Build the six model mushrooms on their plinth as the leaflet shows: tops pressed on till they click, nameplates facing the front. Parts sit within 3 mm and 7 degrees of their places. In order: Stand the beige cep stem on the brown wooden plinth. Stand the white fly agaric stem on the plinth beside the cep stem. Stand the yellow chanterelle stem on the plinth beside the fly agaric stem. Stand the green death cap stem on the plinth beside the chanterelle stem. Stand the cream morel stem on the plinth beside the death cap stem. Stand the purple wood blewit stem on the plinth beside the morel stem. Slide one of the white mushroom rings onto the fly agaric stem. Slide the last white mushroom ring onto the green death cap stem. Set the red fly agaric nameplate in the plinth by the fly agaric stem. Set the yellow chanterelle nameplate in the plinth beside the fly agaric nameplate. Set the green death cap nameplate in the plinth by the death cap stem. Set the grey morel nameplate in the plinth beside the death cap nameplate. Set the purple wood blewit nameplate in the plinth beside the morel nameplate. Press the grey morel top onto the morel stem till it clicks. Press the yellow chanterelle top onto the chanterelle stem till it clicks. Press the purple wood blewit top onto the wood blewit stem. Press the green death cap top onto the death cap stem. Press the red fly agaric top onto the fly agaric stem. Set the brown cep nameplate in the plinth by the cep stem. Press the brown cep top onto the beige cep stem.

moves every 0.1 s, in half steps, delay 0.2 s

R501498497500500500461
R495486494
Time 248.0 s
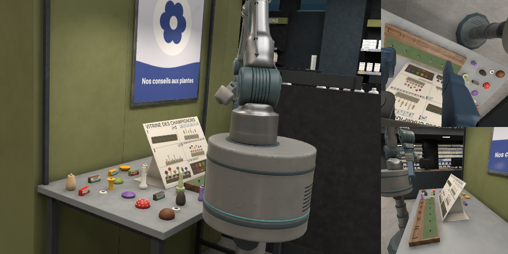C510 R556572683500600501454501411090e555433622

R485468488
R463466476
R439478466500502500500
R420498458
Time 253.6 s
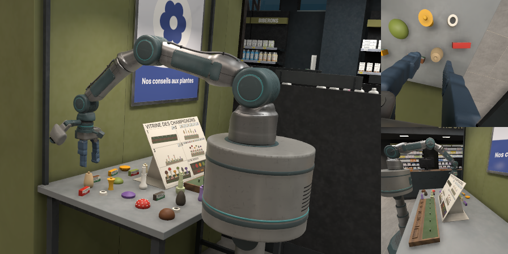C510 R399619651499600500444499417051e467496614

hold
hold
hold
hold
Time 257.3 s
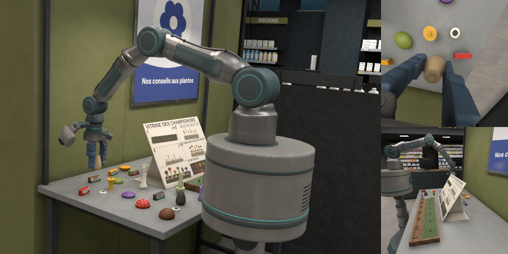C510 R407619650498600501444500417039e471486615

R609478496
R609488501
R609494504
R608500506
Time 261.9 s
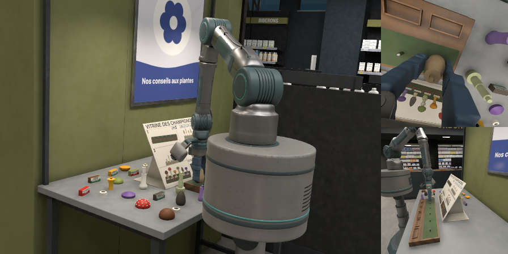C510 R515632671499600500444500417039e523474653

hold
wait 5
R501498497500500500511
hold
hold
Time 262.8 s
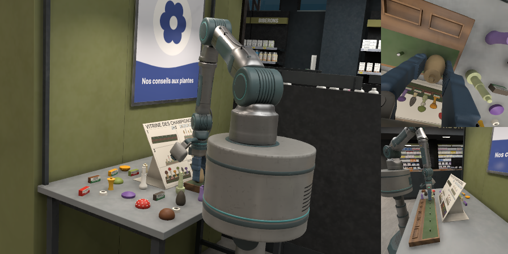C510 R515632671499600500444500417039e523474653

hold
hold
hold
R501484497
R498470497
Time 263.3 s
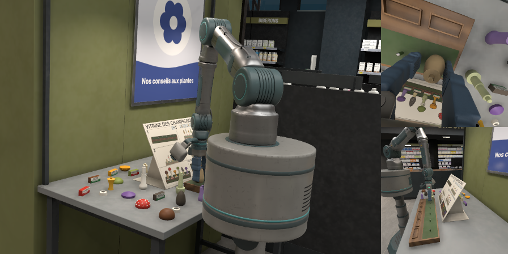C510 R515632671499600500444500417050e523474653

R498464497
R498462494500502500500
R488438496500508500500
R474414494500516500500
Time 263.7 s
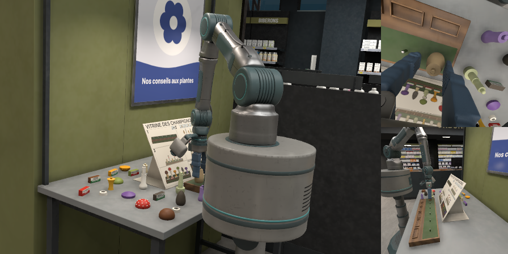C510 R515627671499600500444500417050e523470651

R457408492500524500500
R444420490500532500500
R436442490500538500500
R434458489500538500500
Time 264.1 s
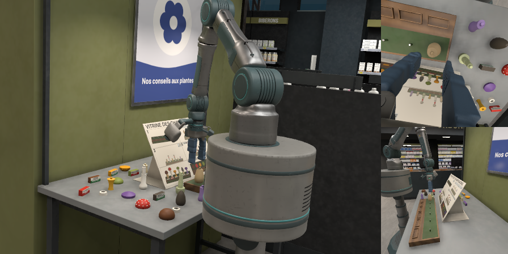C510 R508610670499600501433500426050e523457641

R435472489500538500500
R434478490500538500500
R436486489499540502500
R435490489499538502500
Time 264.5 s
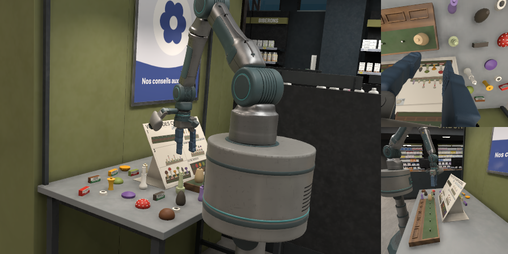C510 R494602669500600501414500448050e517451633

R434496489500538500500
R433498490500538500500
R435498489501538502500
R435500489502538502500
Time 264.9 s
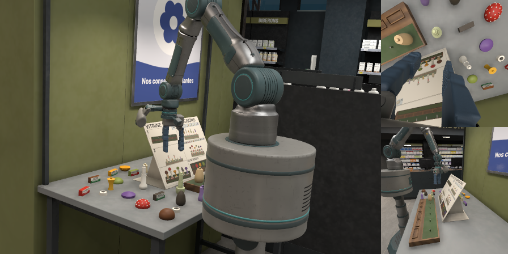C510 R481601667500600501404500471050e509453629

R435506488500538500500
R437514489500538500500
R440526492502536502500
R447534491502532502500
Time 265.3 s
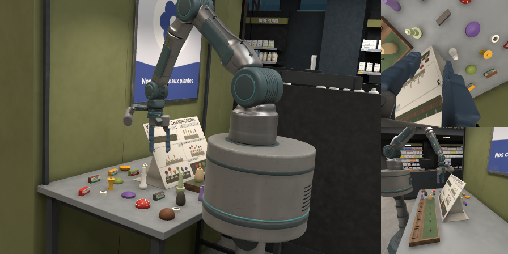C510 R465602665500600501400500503050e501456627

R465540493500520502500
R481538496500510502500
R495522497
hold
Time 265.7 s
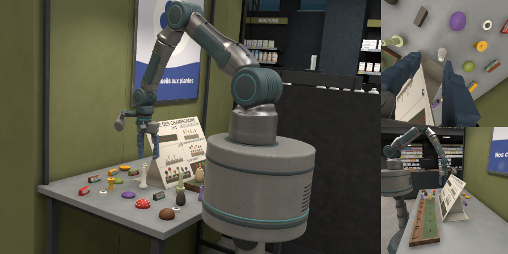C510 R456611664500600501403500523050e494464627

hold
R501498498500500500500
R500498498
hold
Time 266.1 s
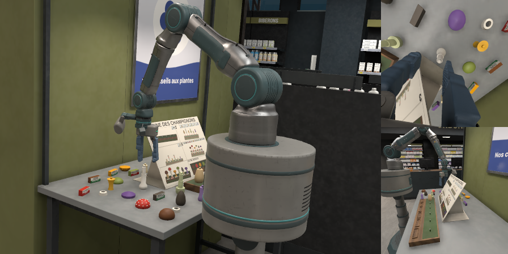C510 R455612664499600501403499524050e492466628

hold
hold
R503518497500500500480
R503542495
R503562495
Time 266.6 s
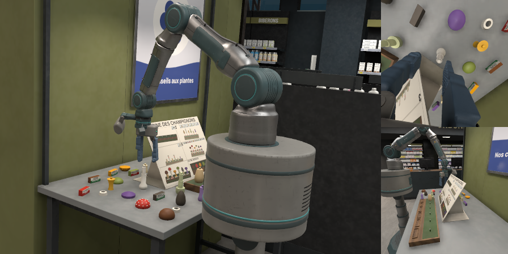C510 R455612664500600501403499524050e492466628

R501566498
R501560498
R501548498
R501534498
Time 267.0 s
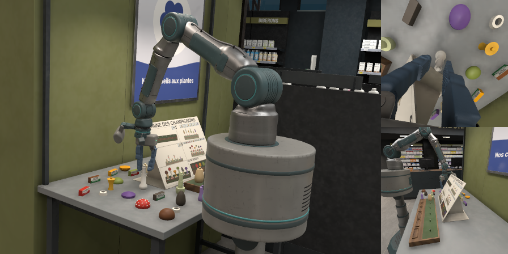C510 R455624663500600500403500524030e489475631

R501524498
R501512498
hold
hold
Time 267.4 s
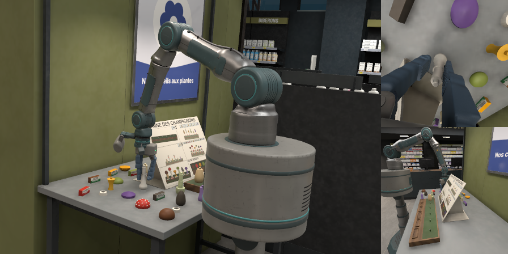C510 R456633663500600500403500524030e486483633

hold
R500496498500502500479
hold
hold
R501498498
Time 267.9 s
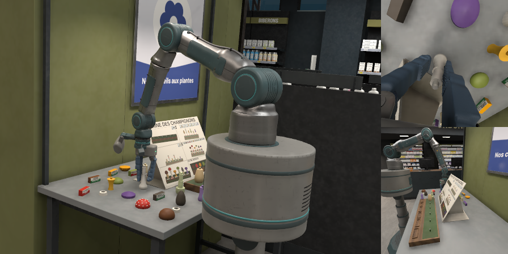C510 R456634664500600501403500524030e486483634

hold
hold
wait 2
R501472498
R501444498
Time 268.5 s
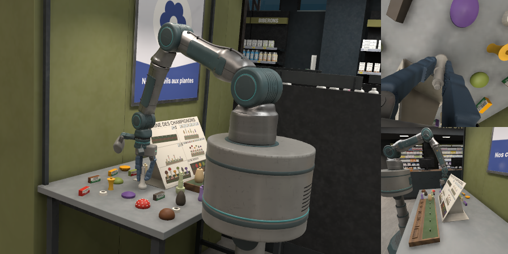C510 R455634664500600501403500525019e486483634

R501414498
R503400495
R505396495500498500500
R511406495500496500500
